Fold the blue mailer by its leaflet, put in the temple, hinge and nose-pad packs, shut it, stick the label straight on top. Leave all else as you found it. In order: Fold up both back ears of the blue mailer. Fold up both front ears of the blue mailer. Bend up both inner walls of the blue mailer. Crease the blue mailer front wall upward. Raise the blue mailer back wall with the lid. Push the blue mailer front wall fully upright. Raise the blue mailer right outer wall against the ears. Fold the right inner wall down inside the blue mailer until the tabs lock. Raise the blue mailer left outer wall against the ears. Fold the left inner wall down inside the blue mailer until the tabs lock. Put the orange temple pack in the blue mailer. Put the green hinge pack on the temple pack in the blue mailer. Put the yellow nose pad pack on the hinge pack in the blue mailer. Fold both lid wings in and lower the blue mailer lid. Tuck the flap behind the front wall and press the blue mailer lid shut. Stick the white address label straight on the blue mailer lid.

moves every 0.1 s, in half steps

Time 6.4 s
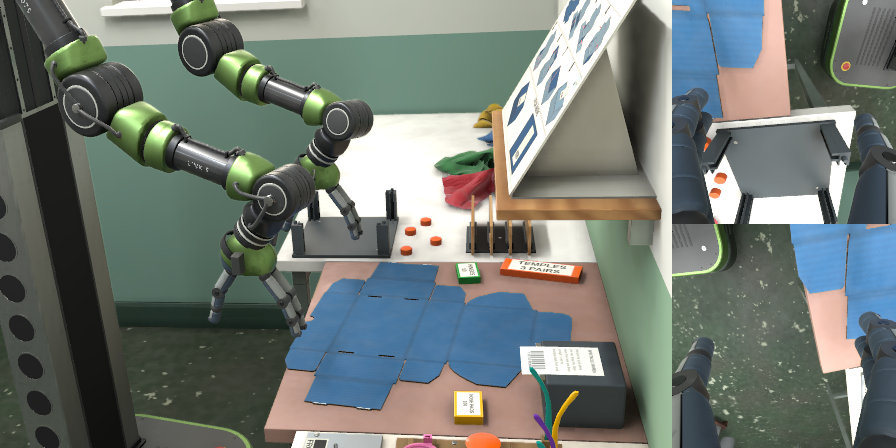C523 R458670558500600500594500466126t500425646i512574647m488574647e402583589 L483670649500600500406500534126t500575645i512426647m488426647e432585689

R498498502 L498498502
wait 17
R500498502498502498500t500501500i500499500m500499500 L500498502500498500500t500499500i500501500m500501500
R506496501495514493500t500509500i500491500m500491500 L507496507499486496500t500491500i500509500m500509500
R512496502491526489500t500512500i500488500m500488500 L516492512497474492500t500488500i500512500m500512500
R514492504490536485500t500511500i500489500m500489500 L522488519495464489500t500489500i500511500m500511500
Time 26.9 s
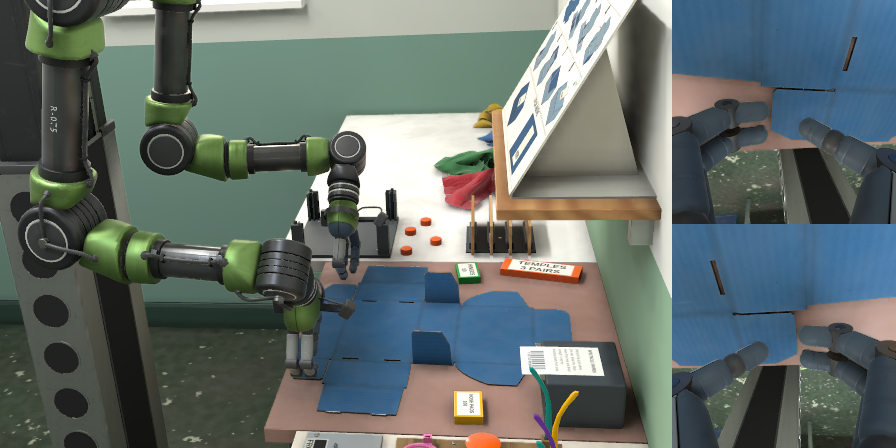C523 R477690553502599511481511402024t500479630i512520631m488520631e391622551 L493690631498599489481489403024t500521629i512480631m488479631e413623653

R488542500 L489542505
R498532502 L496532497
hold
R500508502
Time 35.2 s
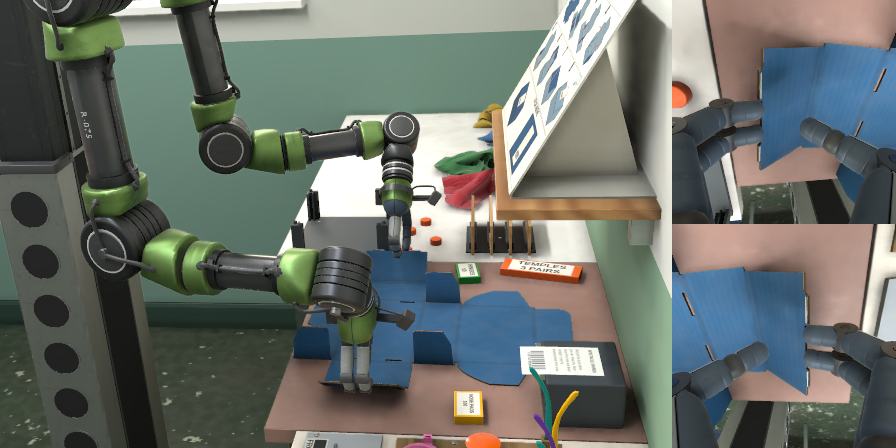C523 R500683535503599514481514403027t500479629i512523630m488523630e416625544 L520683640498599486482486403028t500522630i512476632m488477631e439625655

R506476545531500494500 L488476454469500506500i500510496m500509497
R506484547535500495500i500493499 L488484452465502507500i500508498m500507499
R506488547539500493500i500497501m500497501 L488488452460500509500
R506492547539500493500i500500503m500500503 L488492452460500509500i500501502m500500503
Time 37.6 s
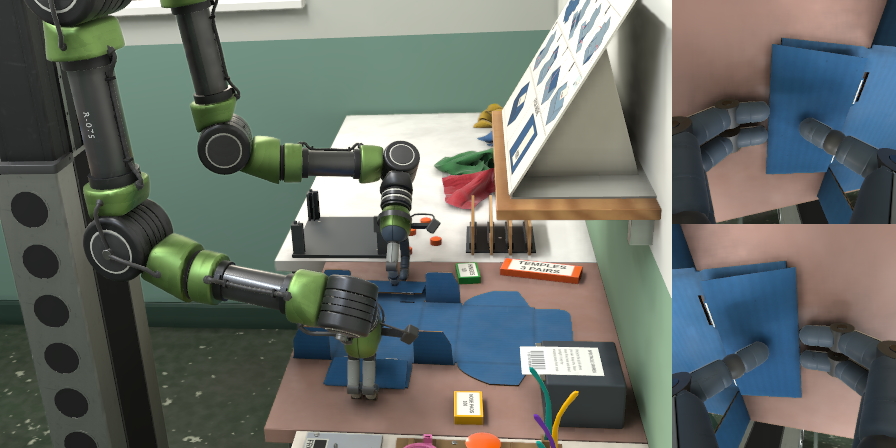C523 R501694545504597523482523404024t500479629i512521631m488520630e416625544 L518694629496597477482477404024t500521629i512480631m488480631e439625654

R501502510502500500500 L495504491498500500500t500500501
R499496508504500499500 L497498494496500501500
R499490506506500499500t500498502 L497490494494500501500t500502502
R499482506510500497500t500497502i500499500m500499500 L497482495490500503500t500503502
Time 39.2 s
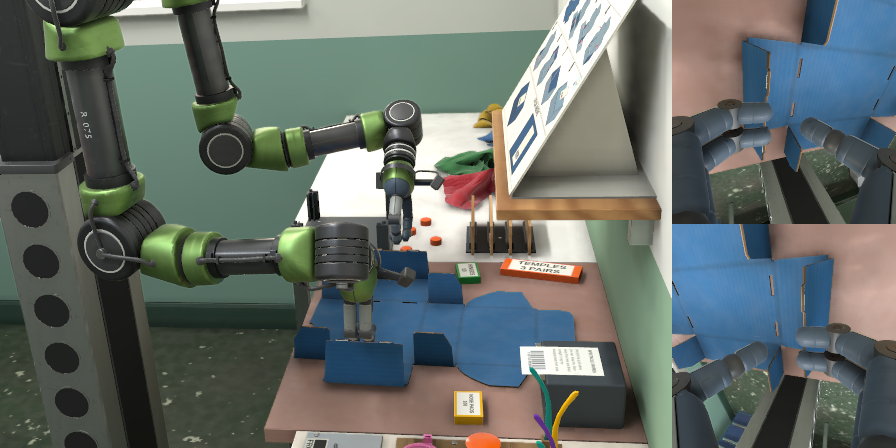C523 R502669551506595532482532407022t500478630i512518629m488517630e413625545 L519669623494595469482468407023t500522630i512482630m488482630e439625654

R496486606490500503500m500503501 L458492393511500491500i500498501
R463502592496500499500i500502501 L458518393511498481500t500499500
R426510571502500498500m500501500 L460538398510498471500
R394516552506500499500 L463556404509498465500
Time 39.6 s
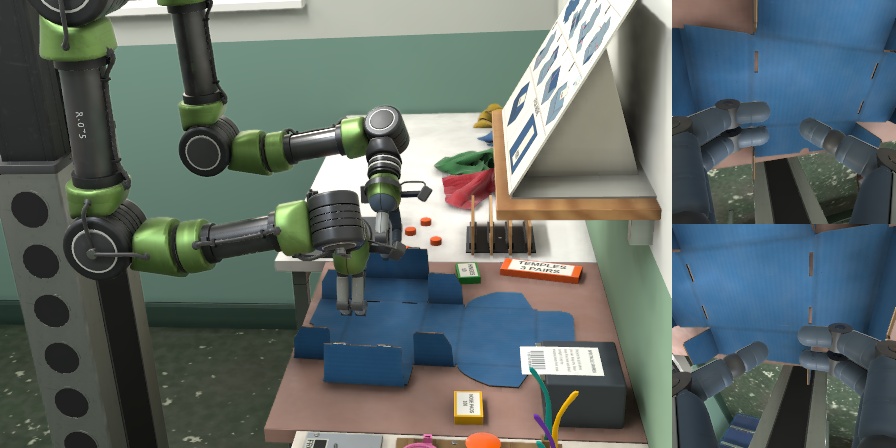C523 R497668567505596528482528406024t500479630i512520630m488520631e405625546 L513671606502597476481476405024t500521629i512481630m488481630e430625654

R383518545508500499500 L468570411509498465500
R381520542508500499500 L478586424508498469500
R383522541508500497500 L488596438505498476500
R390536537 L495586461
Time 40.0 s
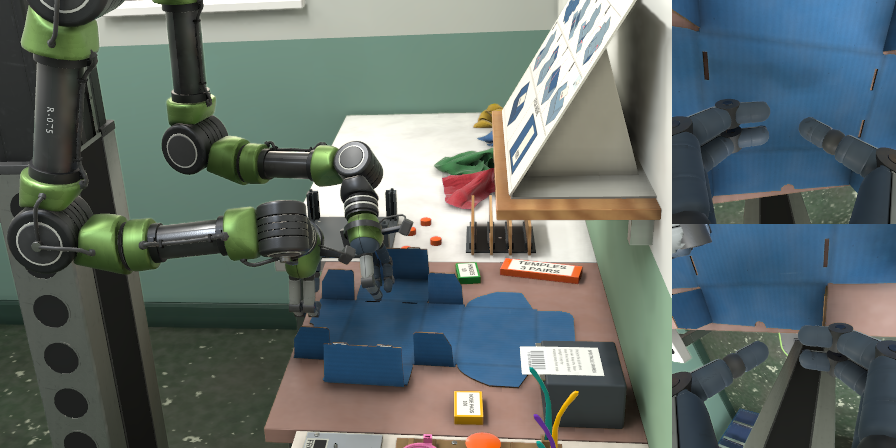C523 R478671574506595532482532407024t500479630i512520631m488520631e386621547 L509683592519596481478485404023t500521630i512481630m488481630e425625657

R399554531504500499500 L499568480501500492500
R429580521 L499552494
R456596510 L498540500
R481578504 L500526500
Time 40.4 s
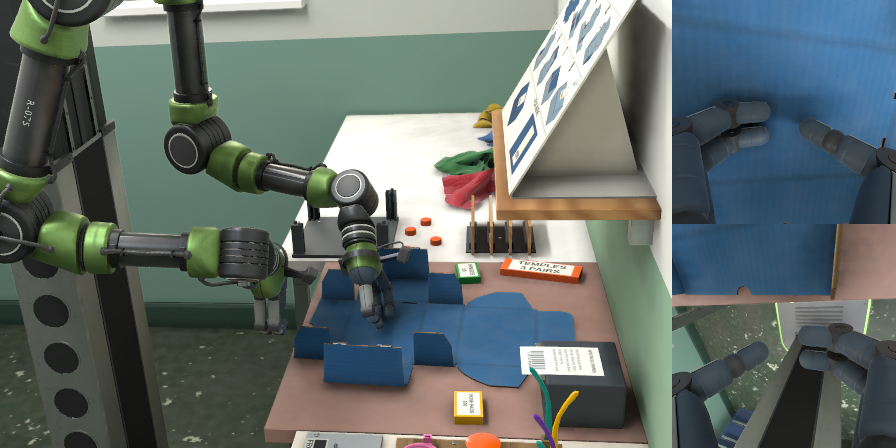C523 R464683578507594534482534408024t500479630i512520631m488520631e374616546 L509693590523596482478487403023t500521630i512481630m488481629e426625657

L500516502
L498514500m500498503
Lm500497505
hold
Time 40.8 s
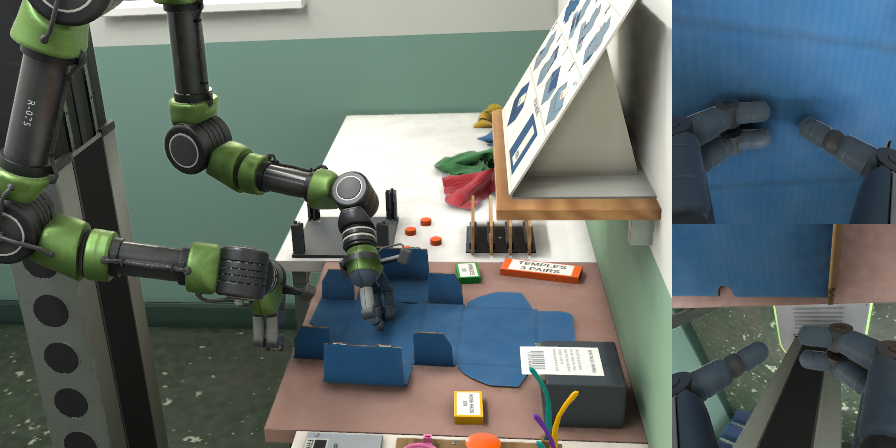C523 R464688578507594534482534408024t500479630i512520631m488520631e375616546 L509694590523596482478487403023t500521630i512481630m488482627e426625657

Lm500496507
R508504497
R521512497500502500500 Lm500495508
R529516496500504500500 Lm500495508
R527512496 Lm500494508
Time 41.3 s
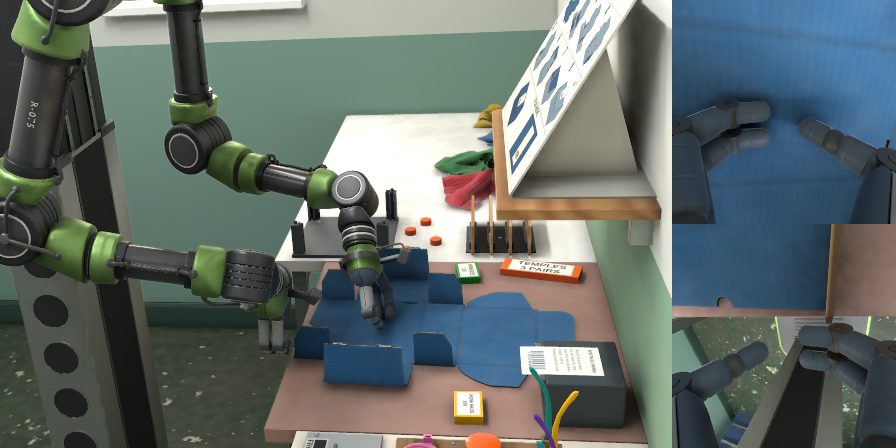C523 R467690578507594534481534408024t500479630i512520631m488520631e377617546 L509694590523596482478487403023t500521630i512481630m488482628e426625657

R521500495 Lm500494508
R513490496502500500500 Lm500493508
R510480497 Lm500493508
R513472496504500501500 Lm500492508
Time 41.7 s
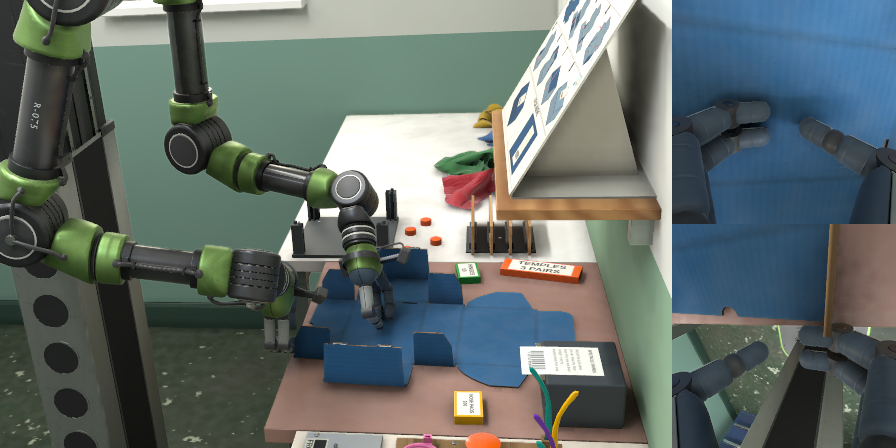C523 R469688577507594534481535408024t500479630i512520631m488520631e379618546 L509693590523596482478488403023t500521630i512481630m488482629e426625657

R519468496 Lm500492508
R523466495504500503500 Lm500492508
R529464494504500503500 Lm500491508
R535464493506500501500 Lm500491508
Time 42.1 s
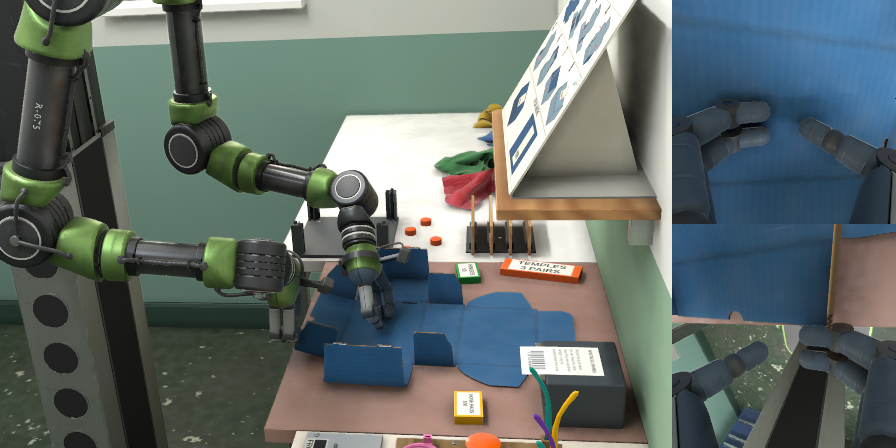C523 R472683577506593536480537409024t500479630i512520631m488520631e381619547 L509693590523596483478488403023t500521630i512481630m488481630e426625657

R542464492 Lm500491508
R548466488506498501500
R556470488 Lm500491508
R560476488506498503500 Lm500490508
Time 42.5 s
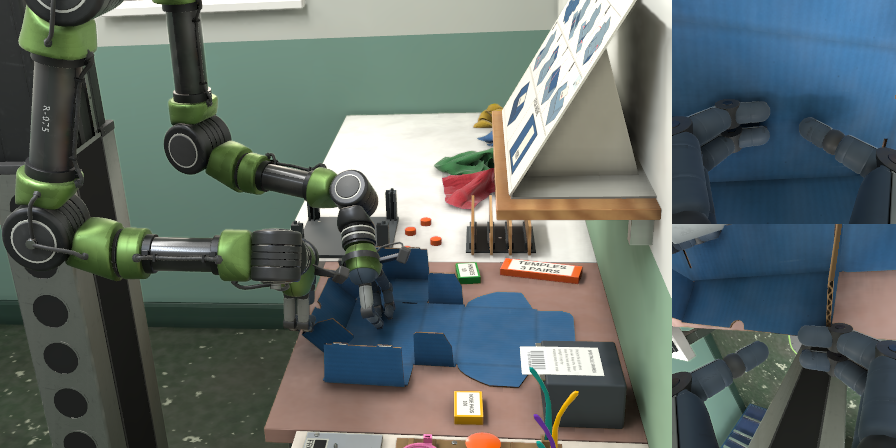C523 R479677575506592539480539410024t500479630i512519630m488520631e386621548 L509693590523596483478488403023t500521630i512481630m488481630e426625657

R562484488506500501500
R560490488506500501500
R558498488506500501500
R554504489i500502501 Lm500489508
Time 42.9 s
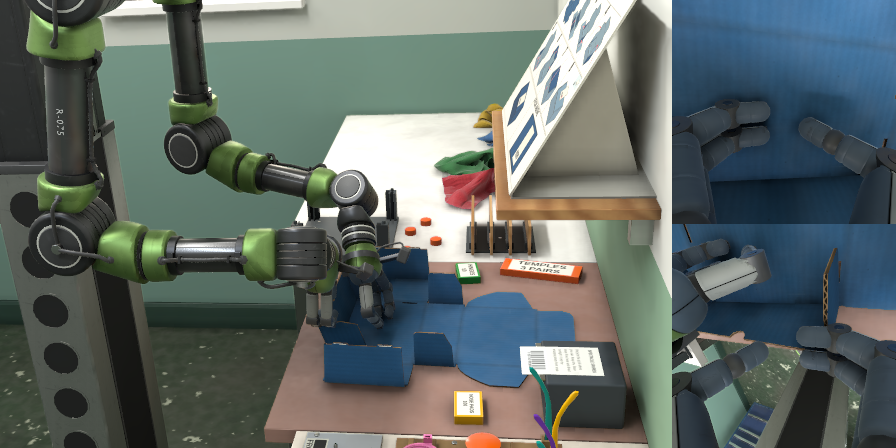C523 R488675573505591542479542412023t500479630i512518630m488520631e396623547 L509693590523596483478488403023t500521630i512481630m488481630e426625657

R546510490506498503500
R537512493i500503502
R527512494
R517510496502500500500i500504502 Lm500488508
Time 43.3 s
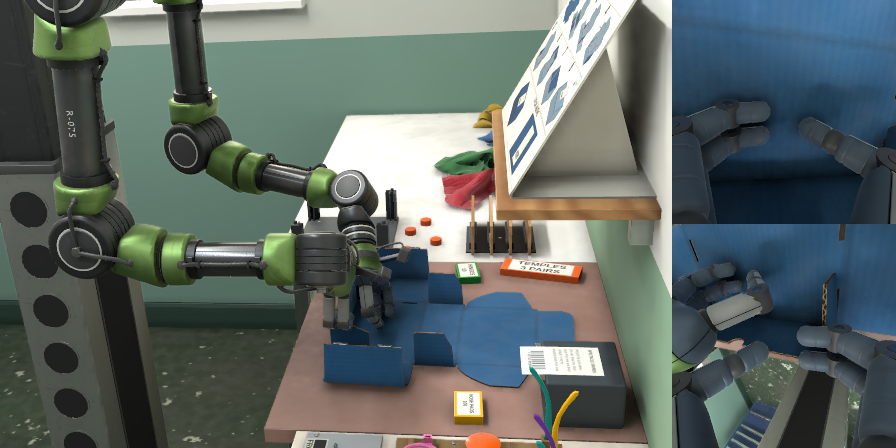C523 R494676572504590543479543412023t500479630i512519630m488519629e403625546 L509693590523596483478488403023t500521630i512481630m488481630e426625657

R510502499
R506488501m500502502
R525472497499500492500 Lm500488508
R560458492493500481500
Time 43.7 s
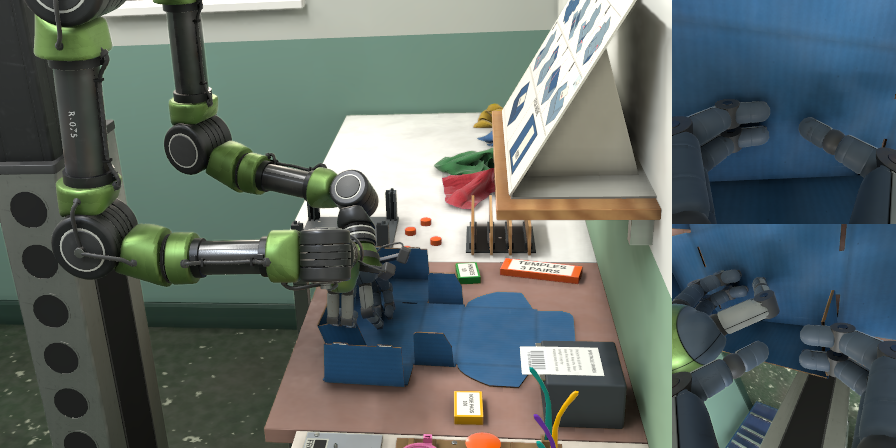C523 R496673572506590543480543412025t500479630i512522631m488520631e404625546 L509693590523596483478488403023t500521630i512481630m488481630e426625657

R593460486488500470500i500499500
R614470481484500468500 Lm500487508
R620488476486500468500m500500499
R623500472488500472500i500499499
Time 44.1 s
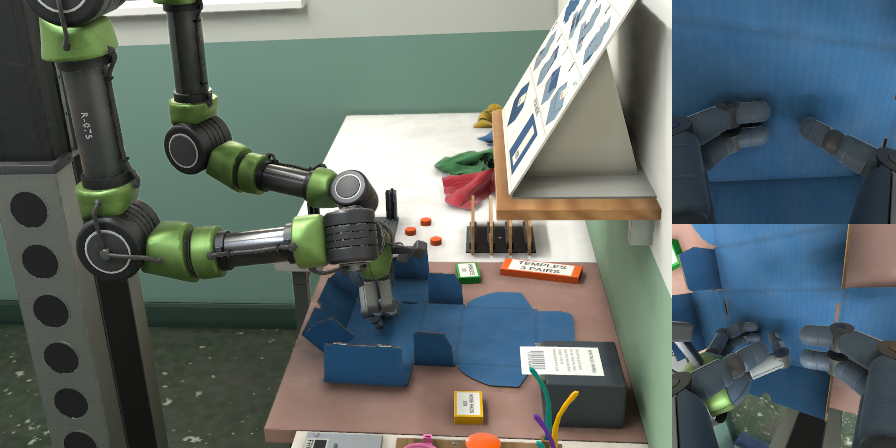C523 R515669568523591536487539409025t500479630i512521631m488520631e413625545 L509693589523596483478488403023t500521630i512481630m488480630e426625657

R623508470488502472500
R623512470487502474500
R619524472489502476500 L500518502
R613540473492502483500 Lm500487508
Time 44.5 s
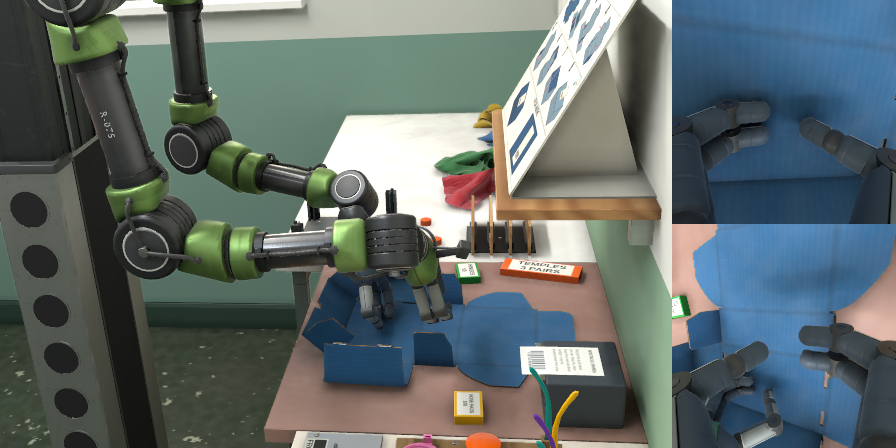C523 R535672564536589530492535407024t500479630i512520630m488520630e427624543 L509693589523596483478488403024t500521630i512481630m488480630e426625657

R592564478
R558592486
R527590494498500498500
R508562499 Lm500486508
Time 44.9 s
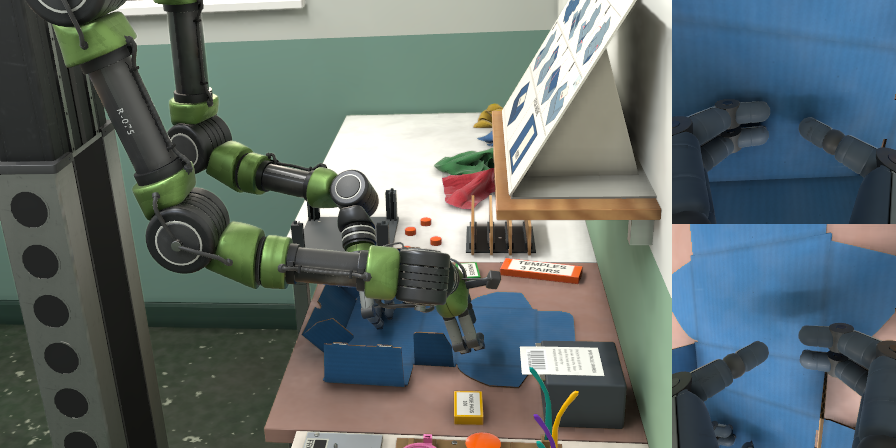C523 R545685561538588529493534406024t500479630i512520630m488520630e440622541 L509693589523596483478488403024t500521630i512481630m488480630e426625657

hold
hold
hold
hold
R490508503
